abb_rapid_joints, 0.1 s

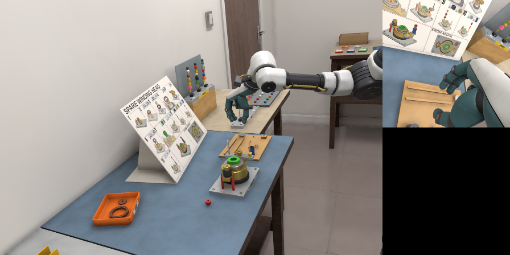R joints 6 40 99 11 -79 52, 451 -509 142, 1 -1 -100, 68 -73 1, 33, tips 15 23 124, 24 71 125, 6 71 125, -10 40 66, -21 39 59. Torso joints 440. Base. Camera 550 590 567, 6 -93 -37, -99 -1 -13
MoveAbsJ [6.3,39.7,98.6,10.6,-79.4,52.3], vmax, fine, tool0;
g_MoveTo 32.8;
Set_thumb [15.2,22.9,124.0];
Set_index [24.0,70.7,125.1];
Set_middle [6.4,70.8,125.2];
Set_ring [-9.9,40.1,66.0];
Set_little [-21.0,39.0,59.5];
Set_torso [439.9];
Set_base [0.0,0.0,0.0];

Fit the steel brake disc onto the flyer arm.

MoveAbsJ [4.5,42.9,92.4,13.7,-71.7,52.1], vmax, fine, tool0;
g_MoveTo 33.0;
Set_thumb [15.3,22.7,124.0];
Set_index [23.9,70.3,124.8];
Set_middle [6.4,70.9,125.2];
Set_ring [-9.9,40.2,66.0];
Set_little [-20.7,38.9,59.5];
Set_base [0.1,0.0,0.0];
